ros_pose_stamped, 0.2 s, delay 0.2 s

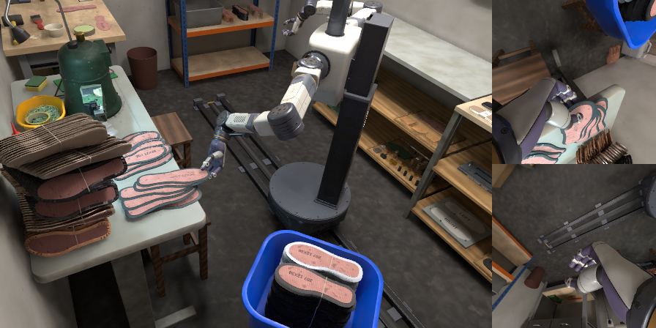R 460 -564 884, 92 -23 -31, -30 8 -95, 21, tips 15 29 125, 21 65 125, 4 65 125, -12 65 122, -28 67 109. L 280 655 765, 14 99 -3, 21 0 98, 21, tips 15 -29 125, 21 -65 126, 4 -65 126, -13 -65 122, -27 -67 109. Base. Camera -268 1544 1706, 30 -70 -65, -89 -44 6
right_pose: {position: {x: 0.4600, y: -0.5641, z: 0.8842}, orientation: {x: -0.497, y: 0.638, z: -0.464, w: 0.362}}
right_gripper: {position: 0.0210}
right_thumb: {thumb_x: 0.0149, thumb_y: 0.0289, thumb_z: 0.1246}
right_index: {index_x: 0.0208, index_y: 0.0650, index_z: 0.1252}
right_middle: {middle_x: 0.0039, middle_y: 0.0647, middle_z: 0.1253}
right_ring: {ring_x: -0.0121, ring_y: 0.0648, ring_z: 0.1217}
right_little: {little_x: -0.0276, little_y: 0.0673, little_z: 0.1094}
left_pose: {position: {x: 0.2799, y: 0.6553, z: 0.7655}, orientation: {x: -0.125, y: -0.706, z: -0.697, w: 0.026}}
left_gripper: {position: 0.0211}
left_thumb: {thumb_x: 0.0153, thumb_y: -0.0289, thumb_z: 0.1250}
left_index: {index_x: 0.0210, index_y: -0.0648, index_z: 0.1256}
left_middle: {middle_x: 0.0039, middle_y: -0.0653, middle_z: 0.1258}
left_ring: {ring_x: -0.0127, ring_y: -0.0655, ring_z: 0.1218}
left_little: {little_x: -0.0274, little_y: -0.0674, little_z: 0.1089}
base: {forward: 0.0000, left: 0.0000, turn_left: 0.000}

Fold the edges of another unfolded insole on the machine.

right_thumb: {thumb_x: 0.0149, thumb_y: 0.0287, thumb_z: 0.1247}
right_index: {index_x: 0.0208, index_y: 0.0654, index_z: 0.1253}
right_middle: {middle_x: 0.0040, middle_y: 0.0646, middle_z: 0.1253}
right_little: {little_x: -0.0277, little_y: 0.0675, little_z: 0.1088}
left_pose: {position: {x: 0.2785, y: 0.6498, z: 0.7665}, orientation: {x: -0.125, y: -0.706, z: -0.697, w: 0.026}}
left_gripper: {position: 0.0212}
left_thumb: {thumb_x: 0.0153, thumb_y: -0.0290, thumb_z: 0.1250}
left_index: {index_x: 0.0210, index_y: -0.0652, index_z: 0.1256}
left_middle: {middle_x: 0.0039, middle_y: -0.0657, middle_z: 0.1258}
left_ring: {ring_x: -0.0124, ring_y: -0.0654, ring_z: 0.1216}
left_little: {little_x: -0.0273, little_y: -0.0675, little_z: 0.1088}
base: {forward: 0.0001, left: -0.0001, turn_left: 0.000}
